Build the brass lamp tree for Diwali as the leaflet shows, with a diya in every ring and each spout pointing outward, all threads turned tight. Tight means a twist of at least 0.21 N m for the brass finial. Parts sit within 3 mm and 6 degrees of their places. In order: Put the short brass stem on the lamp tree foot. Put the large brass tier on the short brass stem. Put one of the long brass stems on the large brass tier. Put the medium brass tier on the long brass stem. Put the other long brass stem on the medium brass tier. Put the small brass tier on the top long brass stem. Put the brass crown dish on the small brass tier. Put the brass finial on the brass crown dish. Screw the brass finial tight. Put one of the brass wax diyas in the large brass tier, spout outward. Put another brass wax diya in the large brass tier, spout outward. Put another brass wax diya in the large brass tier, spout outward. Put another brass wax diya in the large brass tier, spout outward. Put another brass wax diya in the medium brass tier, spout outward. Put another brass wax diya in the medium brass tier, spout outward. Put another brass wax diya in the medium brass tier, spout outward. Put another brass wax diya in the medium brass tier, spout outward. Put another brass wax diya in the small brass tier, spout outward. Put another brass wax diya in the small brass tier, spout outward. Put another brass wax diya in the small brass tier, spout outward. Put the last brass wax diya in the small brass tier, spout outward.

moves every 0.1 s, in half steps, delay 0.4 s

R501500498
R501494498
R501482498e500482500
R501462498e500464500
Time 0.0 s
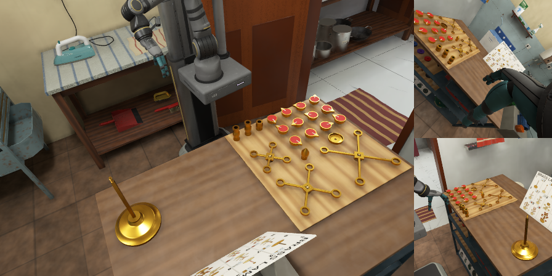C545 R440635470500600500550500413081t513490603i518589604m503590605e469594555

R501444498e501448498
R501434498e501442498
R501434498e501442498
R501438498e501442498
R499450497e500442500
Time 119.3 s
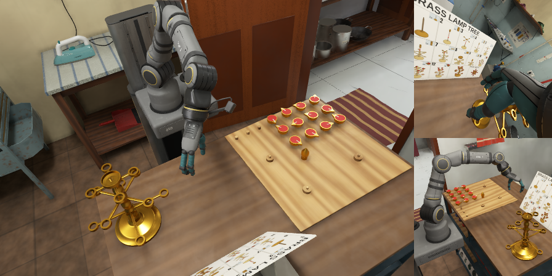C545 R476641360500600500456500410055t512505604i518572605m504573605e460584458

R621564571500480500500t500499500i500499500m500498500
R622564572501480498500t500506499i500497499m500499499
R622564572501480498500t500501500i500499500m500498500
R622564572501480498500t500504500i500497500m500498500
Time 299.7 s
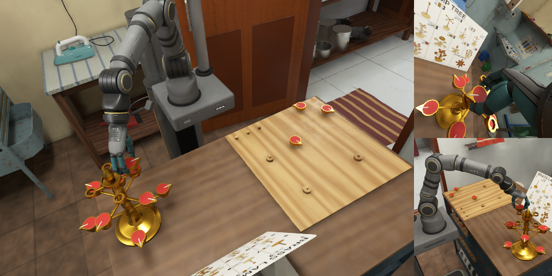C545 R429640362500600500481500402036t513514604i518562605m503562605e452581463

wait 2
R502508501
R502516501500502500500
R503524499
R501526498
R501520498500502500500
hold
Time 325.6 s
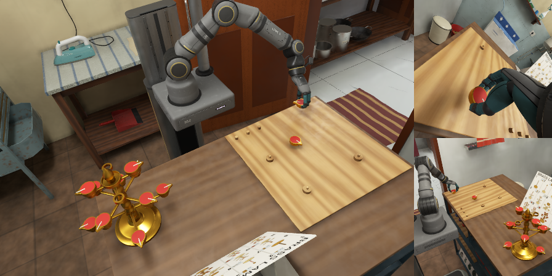C545 R576690467500600500517500402036t512513604i518562605m504562606e503599494

R432414385499522502500t501510499i500494499
R423418389499524502500t501512498
R416420392502526501500t501514498i499492499
R410422396500526500500t501515497i499492498m500494498
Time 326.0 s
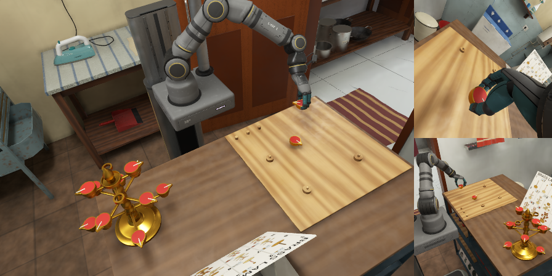C545 R569676449500600500508500400036t513513605i518562605m504562606e496592487

R406422398500526500500i499491498
R401424402500526500500t501512498i500493498m500495499
R398426405500528500500t501514498i500492499
R394428407500528500500i500492498
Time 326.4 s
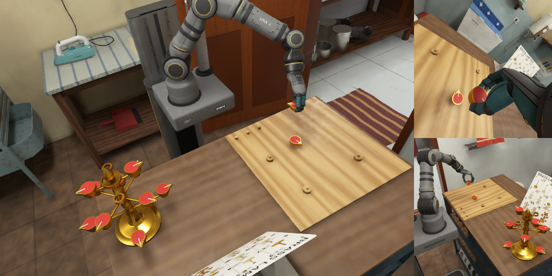C545 R560665434500600500498500400036t513513605i518562606m504562606e488586483

R393430409499528502500t501510499i499494499
R390430410501528503500
R390432410501528503500
R389432412500528500500m500496499
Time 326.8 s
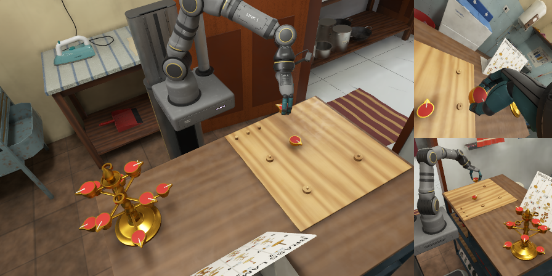C545 R546653419500600500484500401036t513513605i518561605m503562605e480582480

R388434411500528500500
R386436414500528500500
R380442416500526500500
R374448421499524502500
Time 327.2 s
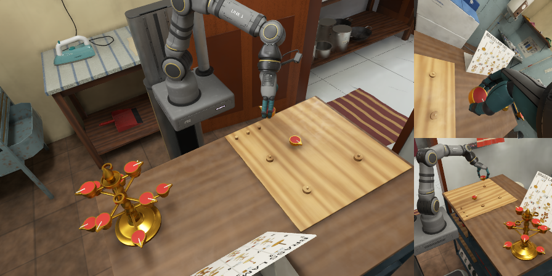C545 R529642405500600500470500405036t513513605i517561605m503562606e473580478

R370454426499524502500
R364464432499522502500
R360472439500520500500
R354482445500516500500
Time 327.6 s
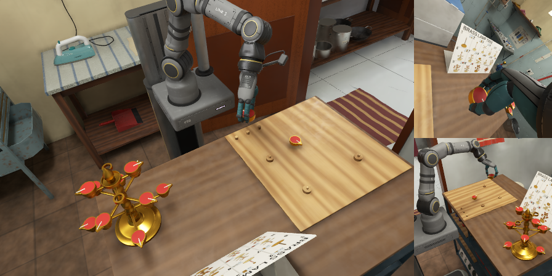C545 R512632392500600501456501410036t513513605i517562605m503562606e470579475

R350490452500514500500
R349500458500512500500
R347508466
R347516473500506500500t500511498
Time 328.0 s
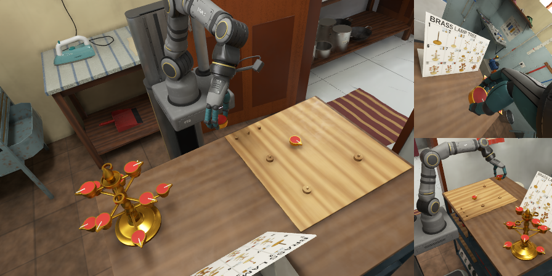C545 R490625379500600501444500417036t513513605i517562605m503562606e468579473

R348522480
R348530487499504502500
R347534489
R348536492t500512498i500493499
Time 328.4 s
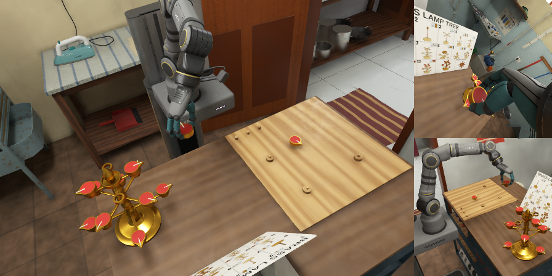C545 R467624372500600501438501421036t513513605i517562605m503562606e464579471

R348536492t500514498m500495499
R351536491t500515497i500491498
R355538491
R379542493m501494498
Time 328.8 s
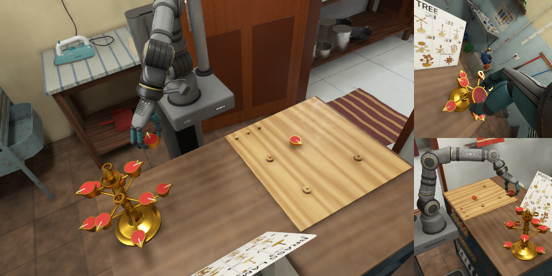C545 R444628370500600501437501422036t513513604i517562605m503562606e460579470

R406544495t501514498
R444534498
hold
Rt501511499i500495499m500496499
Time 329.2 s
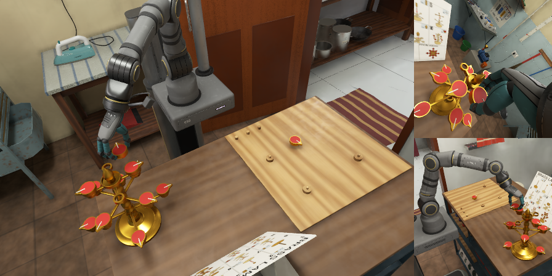C545 R421634369500600501437501423036t512514604i518561605m503562606e457580465

R498500499498502499500
hold
hold
R502508497
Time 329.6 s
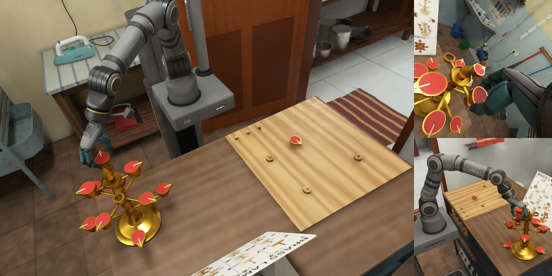C545 R409639368500600501437500423036t512513604i518561605m504562605e455582461

R503516495502502501500
R505524496
R504524498
R502518501
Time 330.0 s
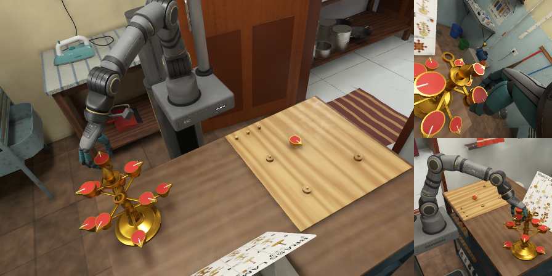C545 R408640368500600500436500423036t512513605i518561605m504562606e455582461

R500512500
hold
hold
hold
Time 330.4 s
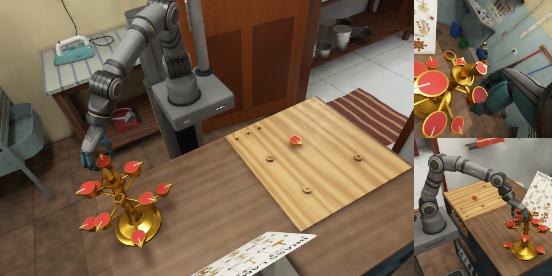C545 R409642368500600501436500424036t512513605i518561605m504562606e455582459

hold
Rt502511498
hold
hold
